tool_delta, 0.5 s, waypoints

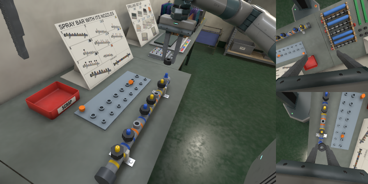R 164 295 628, 0 100 0, -89 -1 45, 33. L -257 151 238, 0 100 0, -63 0 -78, 128. Base. Camera 470, 6 61 79, 99 -10 0

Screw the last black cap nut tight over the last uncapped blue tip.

R500493509501501407490 L500500500 B500500500
